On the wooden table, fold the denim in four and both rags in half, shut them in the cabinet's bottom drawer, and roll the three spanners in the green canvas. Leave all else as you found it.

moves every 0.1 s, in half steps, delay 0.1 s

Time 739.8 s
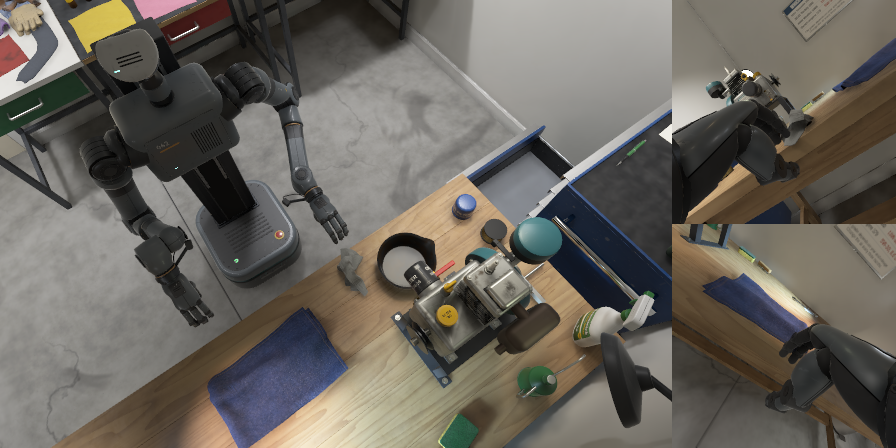C567 R389791313509598485554483418060t517509624i527585625m506585625r484585621e321802390 L485810373539571442460570559040t517482624i526425625m506425624r485425621e439791502

L519500473
L519502473
L517502475
L515500478
L509500486
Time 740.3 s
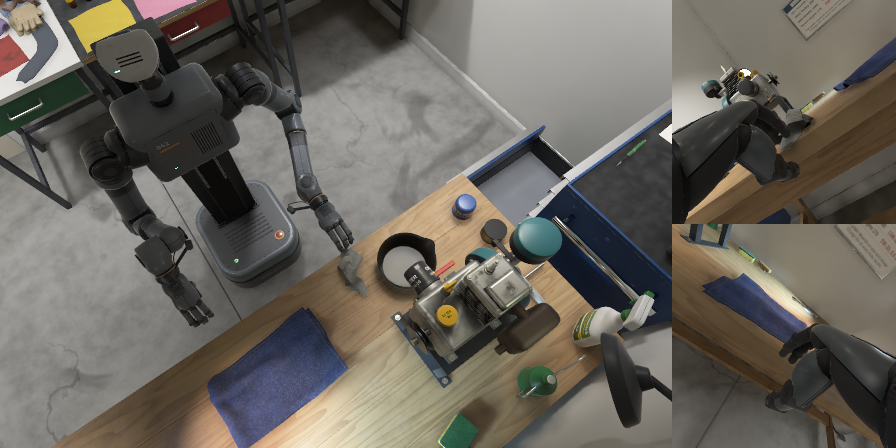C567 R389791313509598485554483418060t517509624i527585625m506585625r484585621e321802390 L490810367539571441460571559040t517482624i526425625m506425624r485425621e443793497

hold
hold
hold
L504502493e509500494
L509504486e510502487
L510506485e509504483
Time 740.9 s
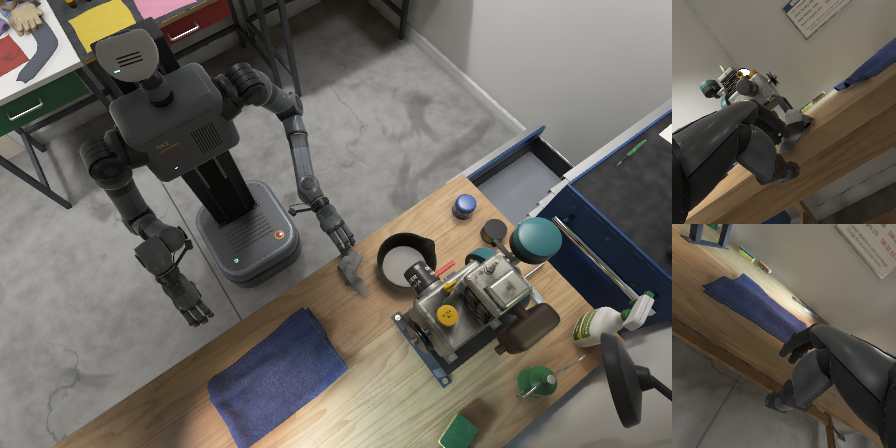C567 R389791313509598485554483418060t517509624i527585625m506585625r484585621e321802390 L491810365539571441460571559040t517482624i526425625m506425624r485425621e445793495

L509506486e507504485
L506502492
hold
L500500500
hold
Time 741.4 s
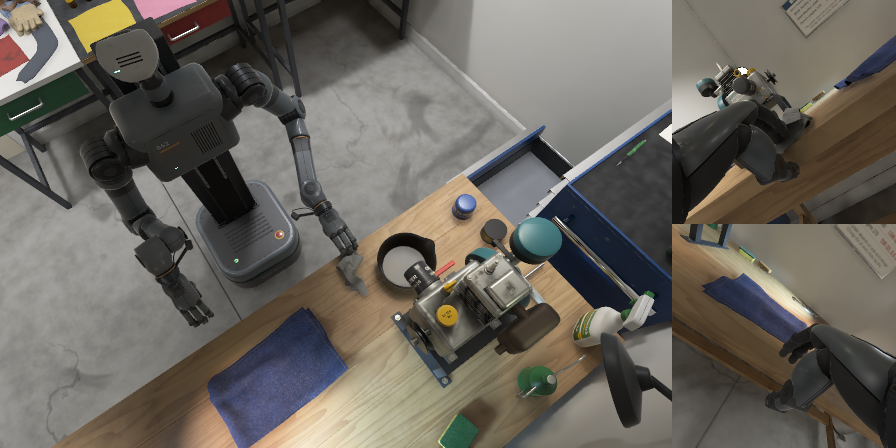C567 R389791313509598485554483418060t517509624i527585625m506585625r484585621e321802390 L493812362539571442460571559040t517482624i526425625m506425624r485425621e446794492

hold
L500500500
L500502500
L500504500
L500504500
hold
L500504500
hold
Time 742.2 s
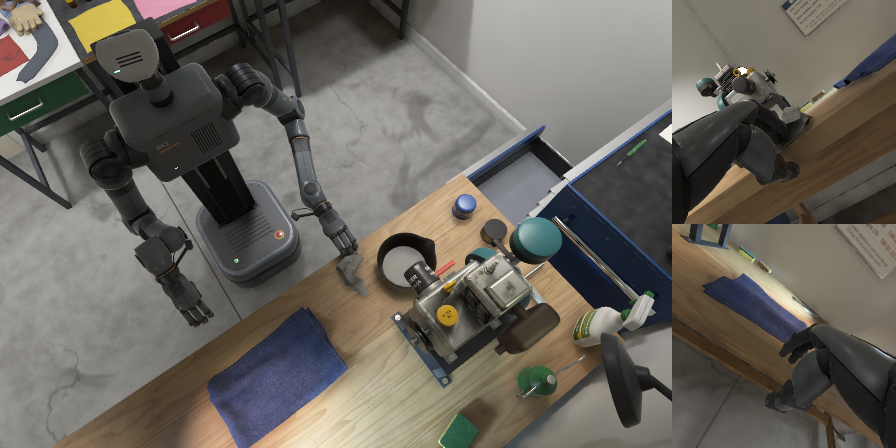C567 R389791313509598485554483418060t517509624i527585625m506585625r484585621e321802390 L493812362539571442460571559040t517482624i526425625m506425624r485425621e446794491

L500504500
hold
L500504500
hold
L500504500
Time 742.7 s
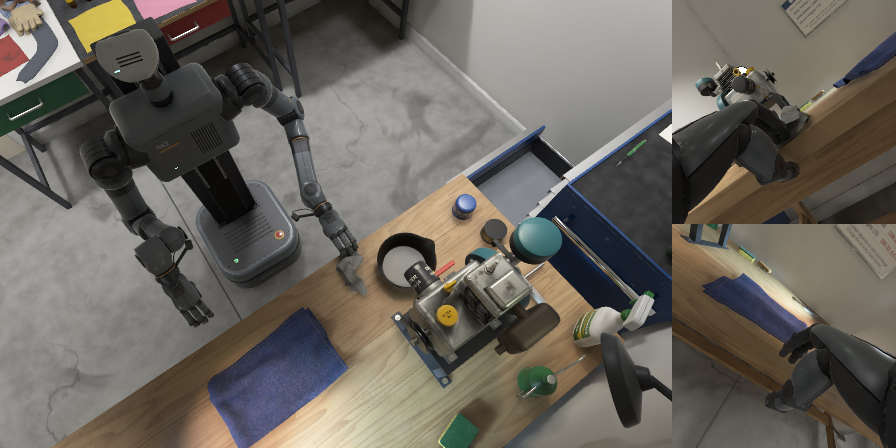C567 R389791313509598485554483418060t517509624i527585625m506585625r484585621e321802390 L493813362539571442460571559040t517482624i526425625m506425624r485425621e445795491

hold
L500504500
hold
L500500500
hold
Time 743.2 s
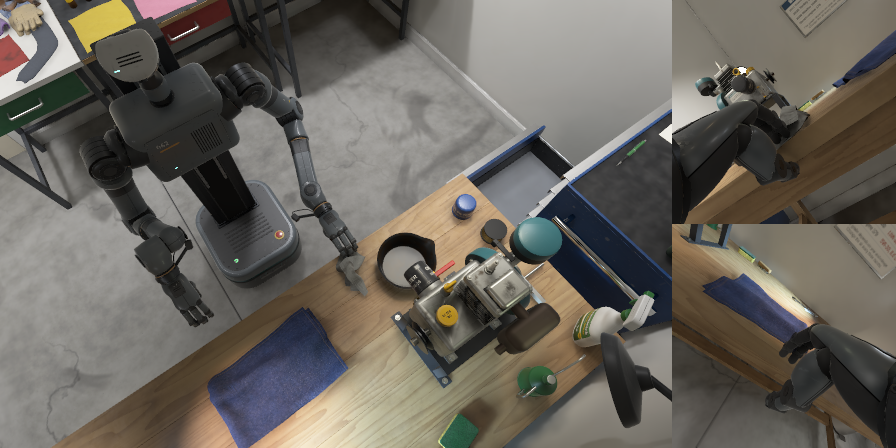C567 R389791313509598485554483418060t517509624i527585625m506585625r484585621e321802390 L493814362540571441460571559041t517482624i526424625m506424624r485425621e444795491

hold
Li500501500
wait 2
L499500504497500497500m500501501
L494502508493500496500
L493502510493500496500
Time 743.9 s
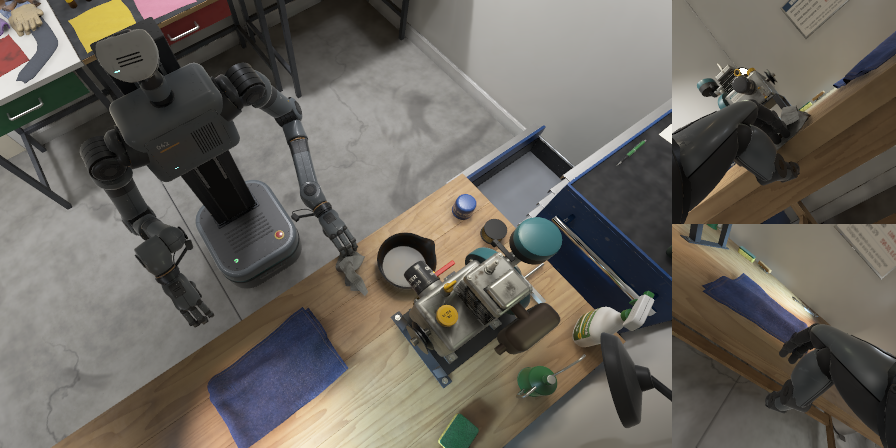C567 R389791313509598485554483418060t517509624i527585625m506585625r484585621e321802390 L492814363541569440461573557041t517482624i526425625m506425625r485425621e441796491

L494504508493500496500m500500499
L494506508493500496500e494498508
L494506508494500497500e505492514
L494504508496500496500e518488516
L494504508494500494500m500501500e527484516
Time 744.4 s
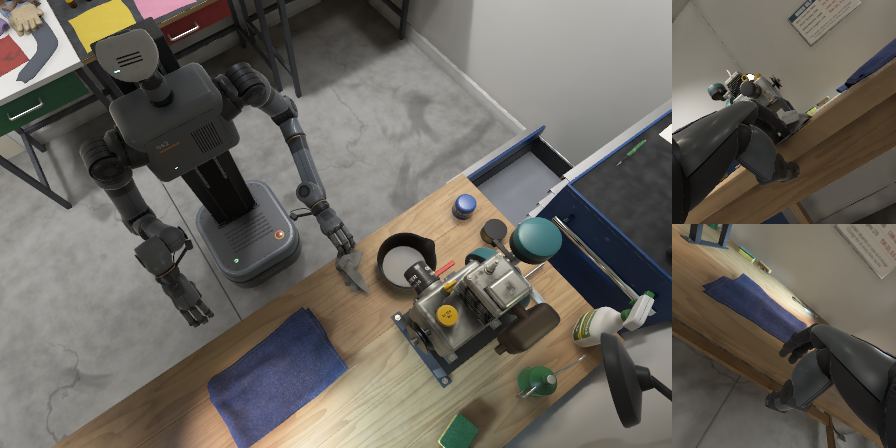C567 R389791313509598485554483418060t517509624i527585625m506585625r484585621e321802390 L491815365544563436464577552042t517482624i526424625m506424624r485425621e440795494

L496506507492500494500e531484515
L497506506489500494500e534484509
L499506504490500493500i500502499m500502500
L499506501490502493500
L499506501492502494500
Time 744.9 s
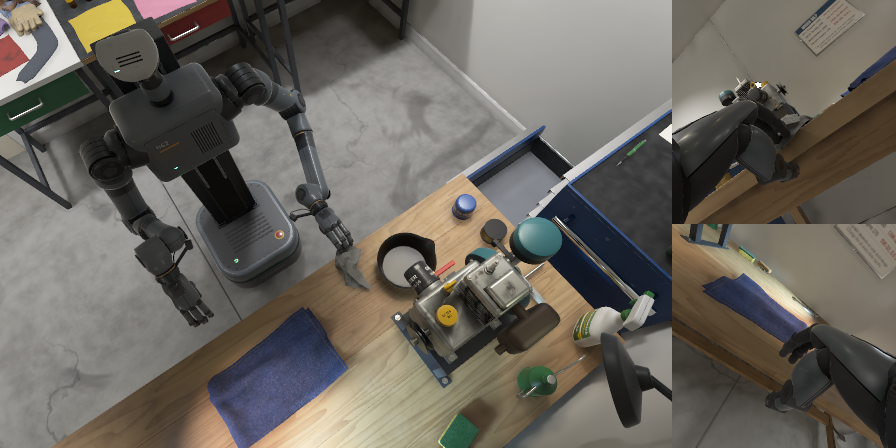C567 R389791313509598485554483418060t517509624i527585625m506585625r484585621e321802390 L490815367547555431469583546041t517482624i526425625m506424625r485425621e447791496

L499506504492500494500m500502500
L499506501490500493500i500499501
L500504500487500493500
L499504501487500493500m500499500
L499504501489500491500m500499500
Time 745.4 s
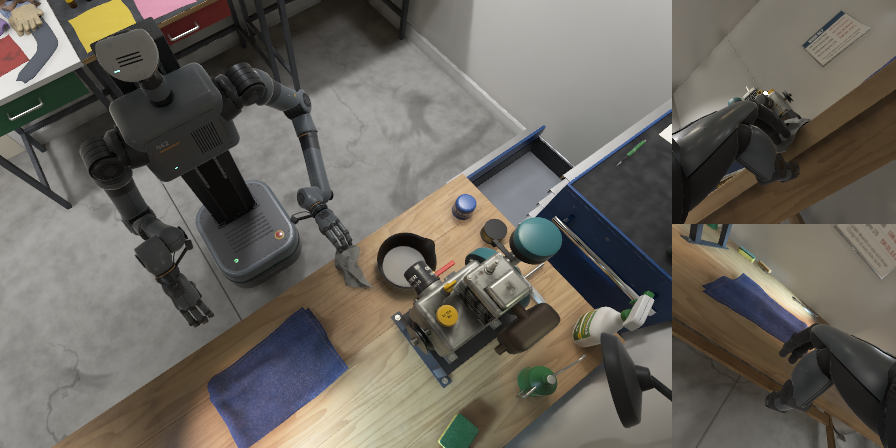C567 R389791313509598485554483418060t517509624i527585625m506585625r484585621e321802390 L490817367550545426475589537040t517482624i526425625m506426625r485425621e452790495

L499504501490500493500
L499504501489500494500
L499504501487500493500
L499504501490500493500
L500502500494500494500
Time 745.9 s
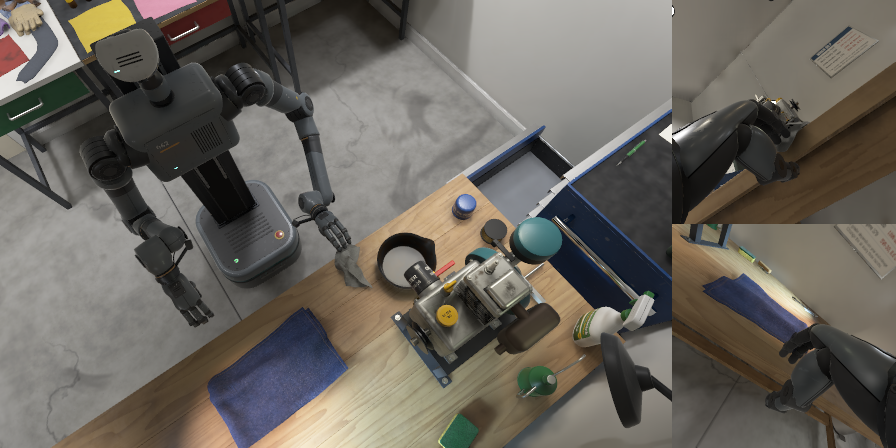C567 R389791313509598485554483418060t517509624i527585625m506585625r484585621e321802390 L489817367553533422482595527041t517482624i526425625m506425625r485425621e454790492

hold
L500500500
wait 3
L500496500
L501490499
L503488497500500503500
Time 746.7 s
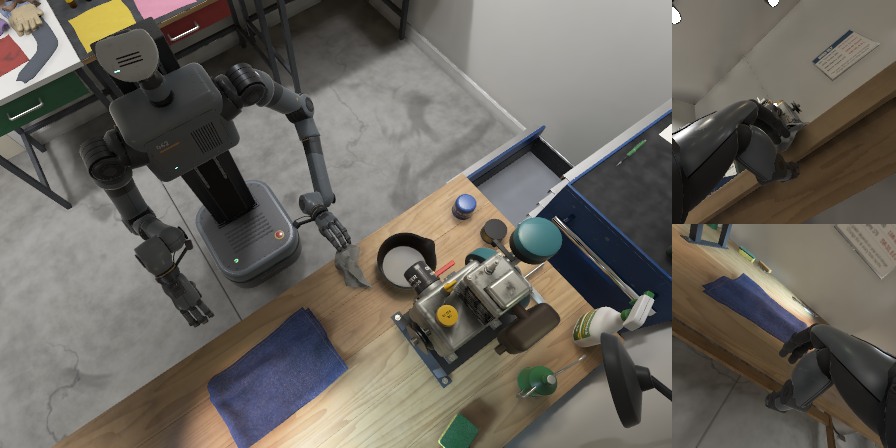C567 R389791313509598485554483418060t517509624i527585625m506585625r484585621e321802390 L489817367554531421483595525041t517482624i526425625m506425625r485425621e455790491

L501490496
L503496494
L504498493
L504500493
L504502493
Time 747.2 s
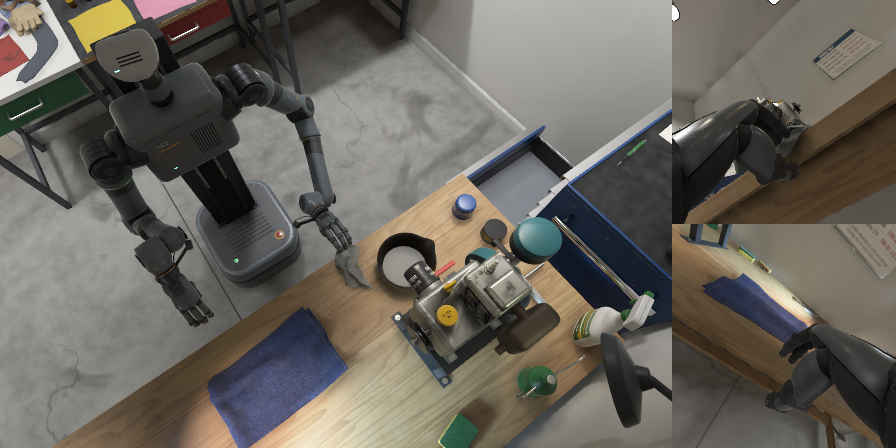C567 R389791313509598485554483418060t517509624i527585625m506585625r484585621e321802390 L490815366553531421482595525041t517482624i526425625m506425625r485425621e455790491

L504502493
L504500493
L506500494
L506502494
hold
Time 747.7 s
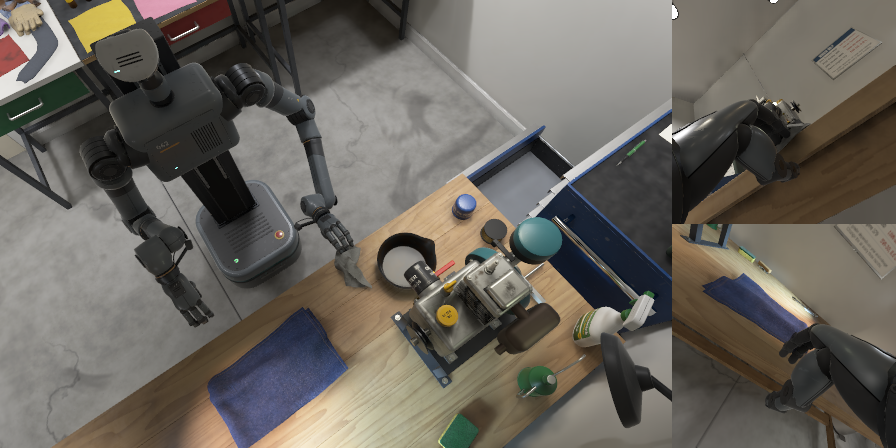C567 R389791313509598485554483418060t517509624i527585625m506585625r484585621e321802390 L491816364553531421482595525041t517482624i526425625m506425625r485425621e456790489

hold
hold
hold
L499496499501502499500t500498500i500502500r500506500
L499494499t501491499i500505499m500502499r501507500
L499494501t500497500i500503500m500502500r500502500
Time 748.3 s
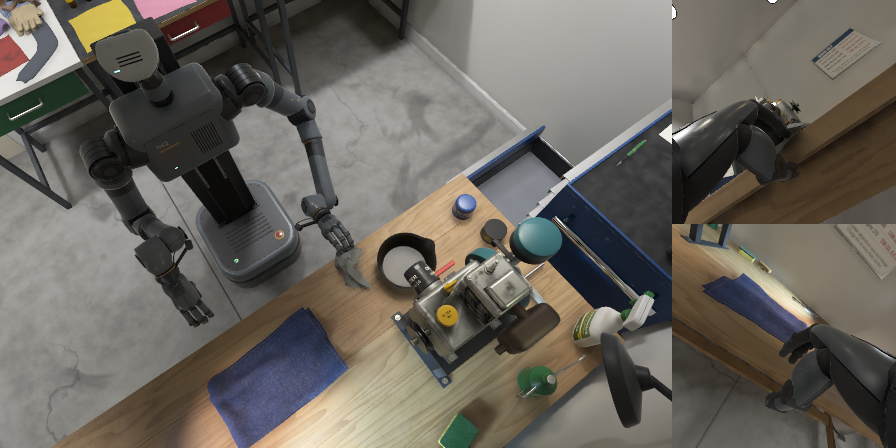C567 R389791313509598485554483418060t517509624i527585625m506585625r484585621e321802390 L492815364553531421483595526037t517480624i526427625m506425625r485429621e456790489

Lt500495500i499506500m500505500r500503500
L499498501t500497500r500502500
L500496500t500496500i500505500m500505500r500505500
L500496500t500496500m500505500
L499496501t500493499i500505499m500502500r500505500
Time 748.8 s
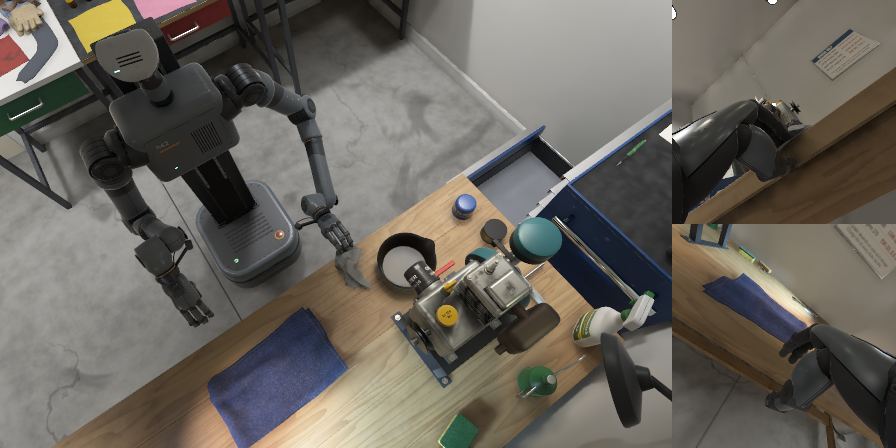C567 R389791313509598485554483418060t517509624i527585625m506585625r484585621e321802390 L491814364553531421483595526025t517474624i525433625m506432625r486433621e456790490

L499496501t500499500i500503500m500502500r500502500
Lt500497499i500503499r500504500
L500496500t501489497i499508498m500505499r500504500e493504501
L499496501t502476491i499514495m500508497r500504500
L499496501t504469486i499518493m500510496r500503500
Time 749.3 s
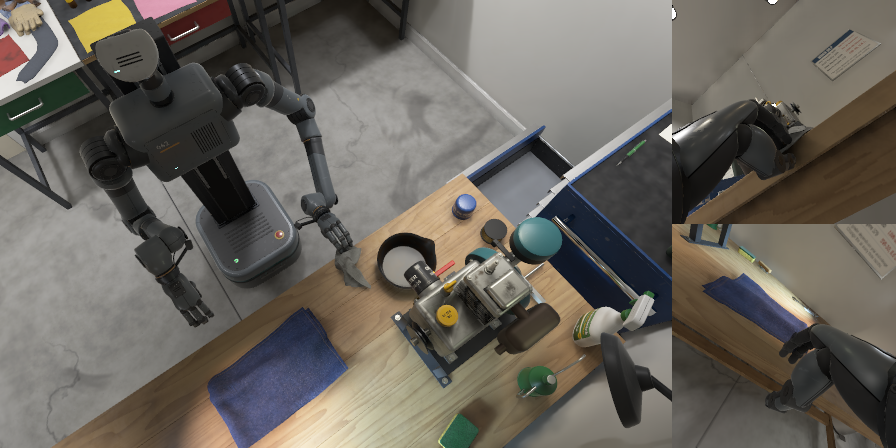C567 R389791313509598485554483418060t517509624i527585625m506585625r484585621e321802390 L491813364553531421483595526011t517465622i525439624m506435624r486438621e456790490

L500498503t503475488i499515494m500509497r500503500
L501498501i499515494
L500498500t504483492m500505499r500502500
L499498501t504482491i499517493m500506498r500503500
L499496501i499518493m500507498
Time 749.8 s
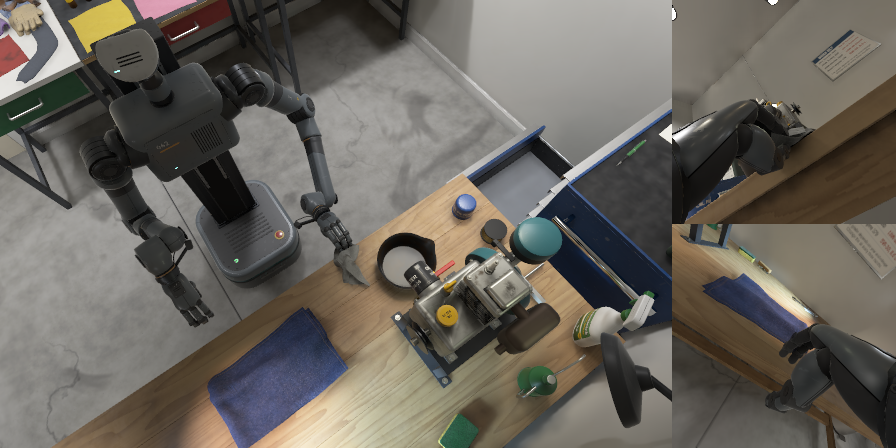C567 R389791313509598485554483418060t517509624i527585625m506585625r484585621e321802390 L491813364553531421483595526000t517453618i525442623m506442622r486442621e455790491

Lt504481491i498519493m500508498r500503500
L500496500t504481490
L500496500t504480489i498520492m500508497r500502500
L499496501t504478488i498521491m500509496r500503500
L499496501
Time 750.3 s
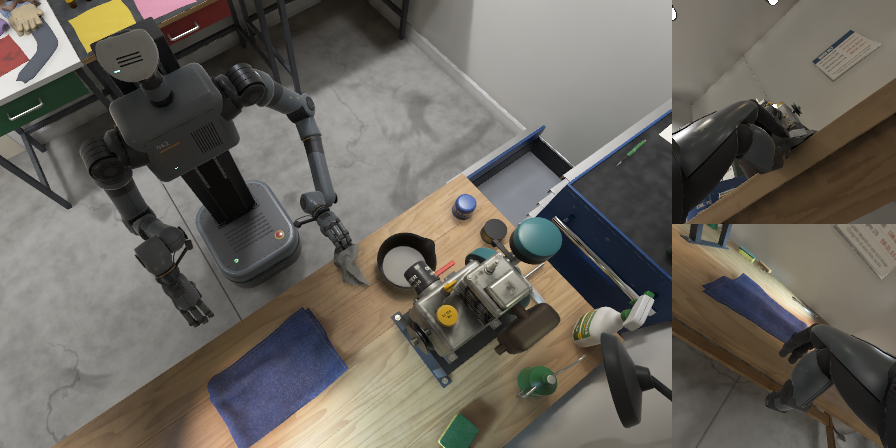C567 R389791313509598485554483418060t517509624i527585625m506585625r484585621e321802390 L491812365553531421483595526000t517453619i524443624m506443623r487445621e455790491

hold
L500498500
hold
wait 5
L501484496503500503500
L503470492507500504500
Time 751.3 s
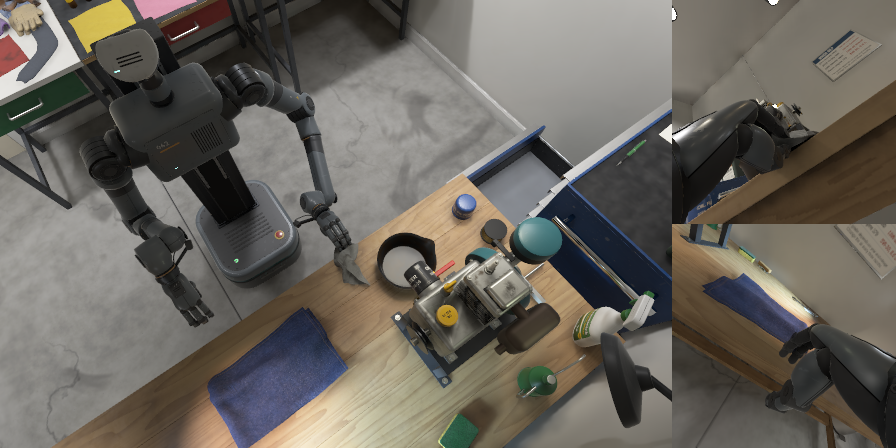C567 R389791313509598485554483418060t517509624i527585625m506585625r484585621e321802390 L491811365553532421482595527000t516453619i524443624m506443623r487448621e455790492

L504466490508498506500
L503466492508498506500
L503466492508500506500
L504466490508500506500
L504466490508500506500
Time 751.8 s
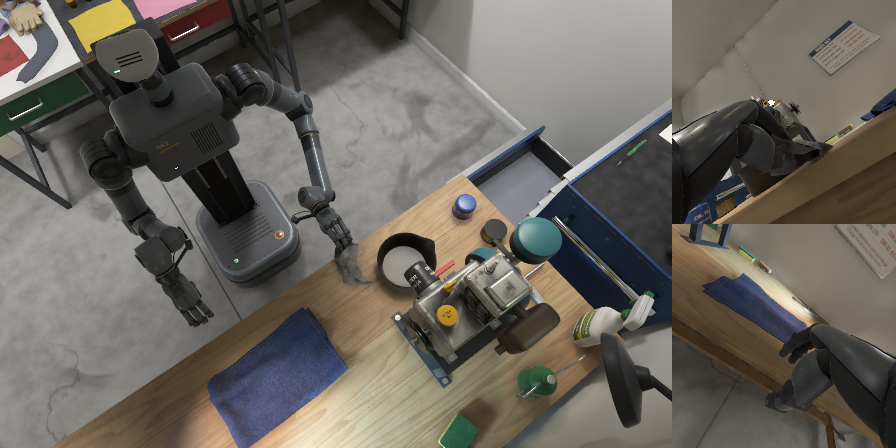C567 R389791313509598485554483418060t517509624i527585625m506585625r484585621e321802390 L492802362551541424477591534000t516453619i524443624m506443623r487448621e453790493

L503466489510498507500e461522491
L502464484511498509500e441534476
L502460482511498509500e421542459
L500460480511500506500e423538449
L500458483510500504500e468520461
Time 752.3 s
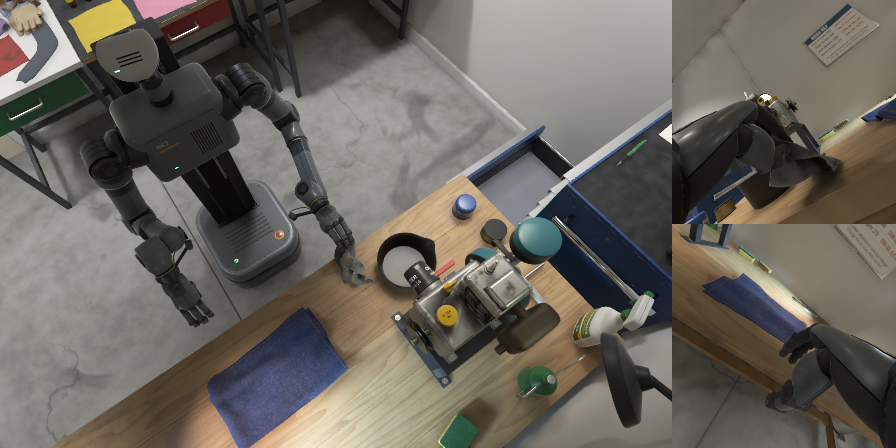C567 R389791313509598485554483418060t517509624i527585625m506585625r484585621e321802390 L493792358548553430470585543000t516453619i524443624m506443623r487448621e437799485

L500458480508500506500e537496484
L502464479513500507500e581480494
L502462479513498507500e588474490
L500462480513498507500e578472483
L499458479513500507500
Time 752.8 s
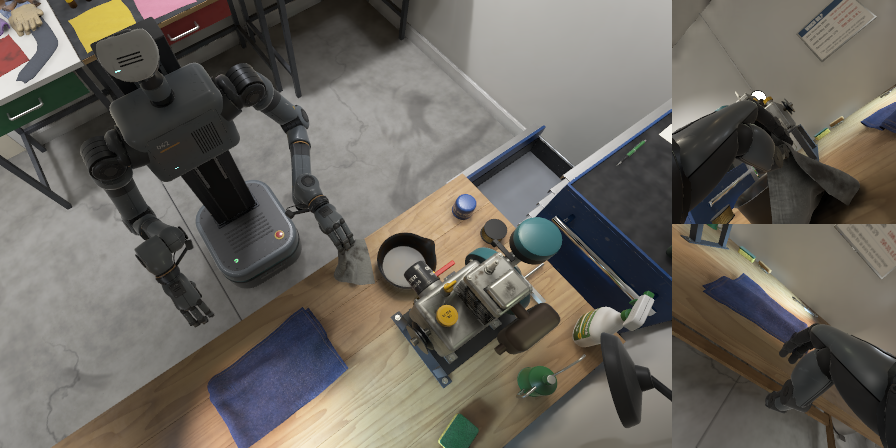C567 R389791313509598485554483418060t517509624i527585625m506585625r484585621e321802390 L493782353545561435465579551000t516453619i524443624m506443623r487448621e450796482

L500460480513500510500
L500460480513500510500
L500458480513500507500
L500458477513500507500m500509496
L502458479511498509500
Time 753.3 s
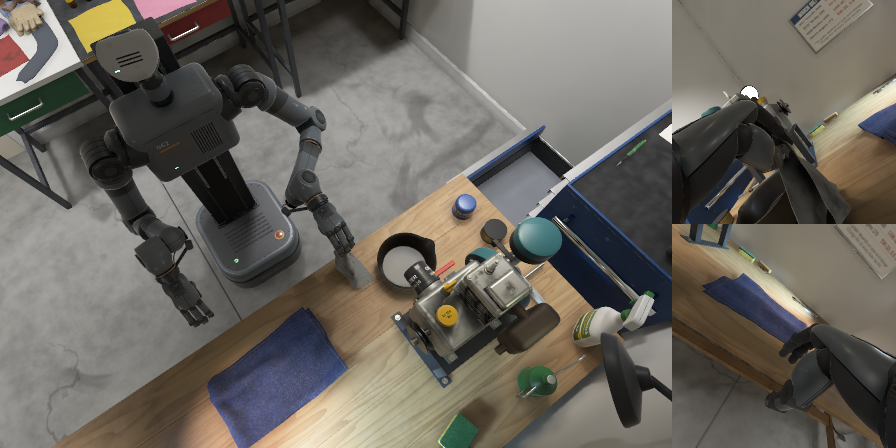C567 R389791313509598485554483418060t517509624i527585625m506585625r484585621e321802390 L493770347538573444459568561000t516453619i524443624m506443623r487448621e468787471

L492458477510498507500
L482458473508500506500
L475458468508500506500
L472460468508500506500e521478435
L472460468508500506500e517476437
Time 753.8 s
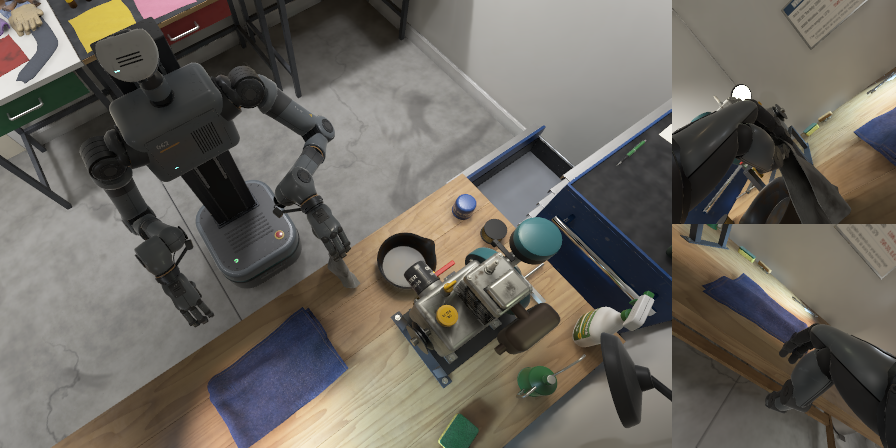C567 R389791313509598485554483418060t517509624i527585625m506585625r484585621e321802390 L488761340534579450455561566000t516452619i524443624m506443623r487448621e473784459

L475458468508500506500e511476437
L474458470508500506500e507474435
L474460470508500506500r500501500
L474458470507500504500
L475460468507500504500
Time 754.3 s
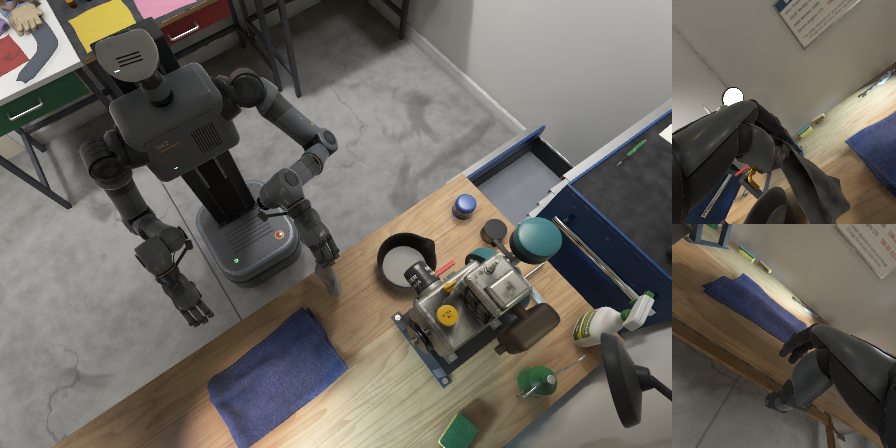C567 R389791313509598485554483418060t517509624i527585625m506585625r484585621e321801390 L480749331530585457452552571000t516452619i524443624m506443623r487448621e476775438

L474460467507500507500
L474460470507500507500
L474458470508500506500
L474460470508500506500
L482472478
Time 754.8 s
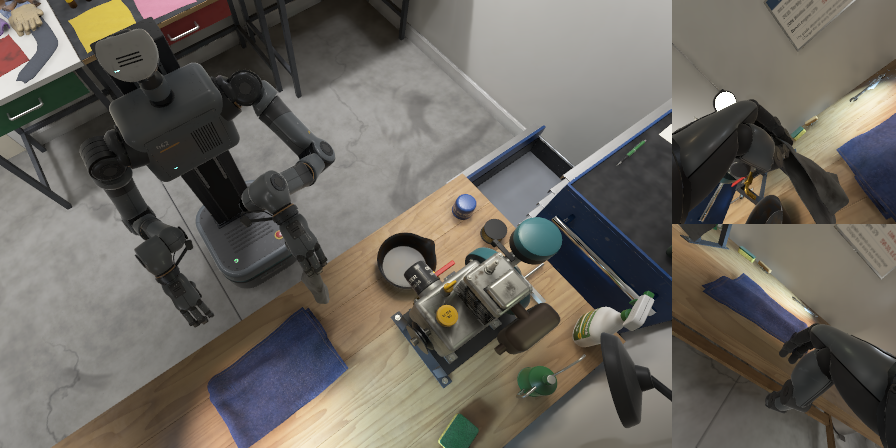C567 R389791313509598485554483418060t517509624i527585625m506585625r484585621e321801390 L474739324525590463450544574000t516452619i524443624m506443623r487449621e474768425

L492488491
L500498500500500500500
hold
hold
hold
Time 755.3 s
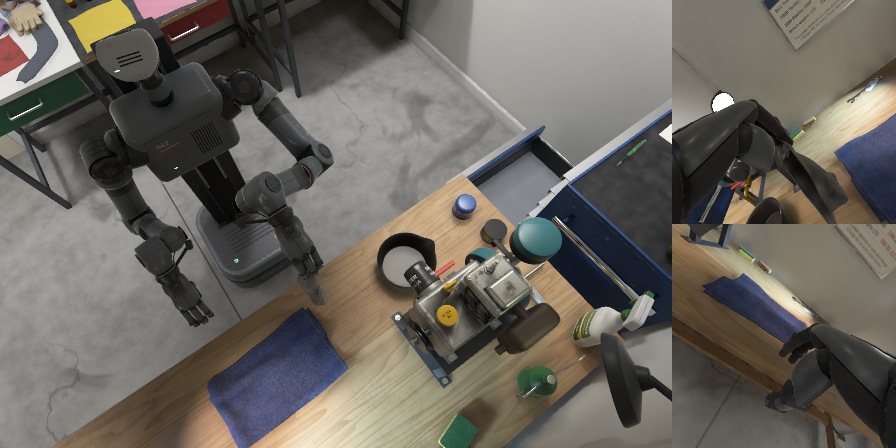C567 R389791313509598485554483418060t517509624i527585625m506585625r484585621e321801390 L472737322524590465449543575000t516452619i524443624m506443623r487449621e473764420

hold
hold
hold
hold
hold
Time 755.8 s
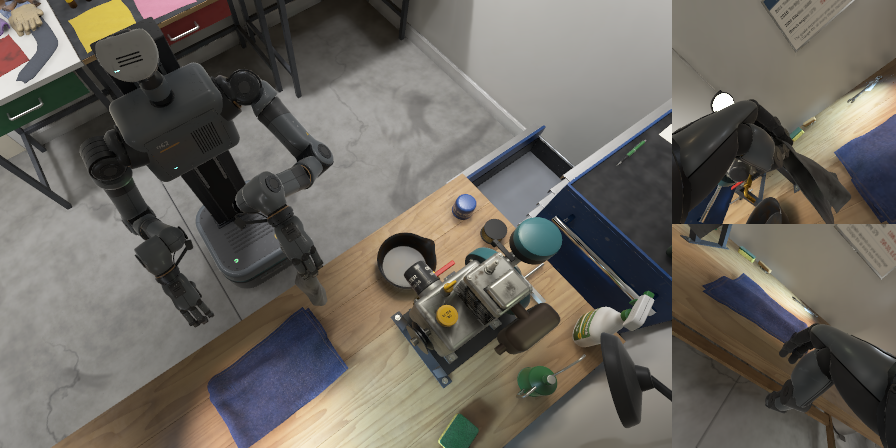C567 R389791313509598485554483418060t517509624i527585625m506585625r484585621e321801390 L472737322524590465449543575000t516452619i524443624m506443623r487449621e473764420

hold
hold
hold
hold
hold
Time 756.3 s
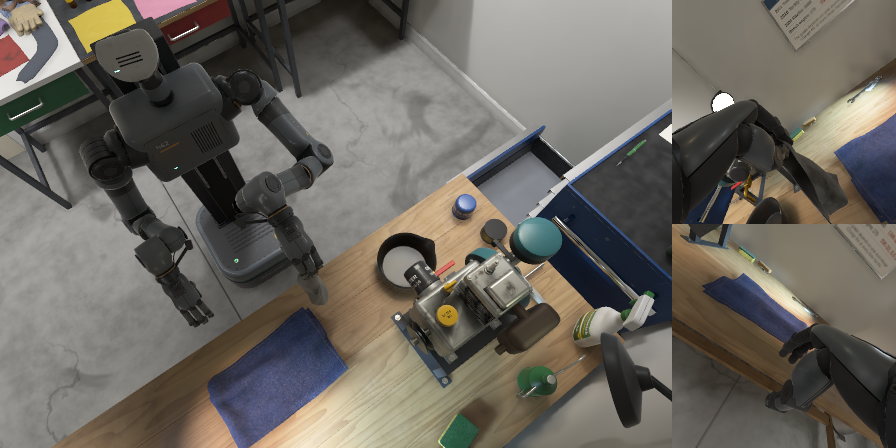C567 R389791313509598485554483418060t517509624i527585625m506585625r484585621e321801390 L472737322524590465449543575000t516452619i524443624m506443623r487449621e473764420

hold
hold
hold
hold
hold
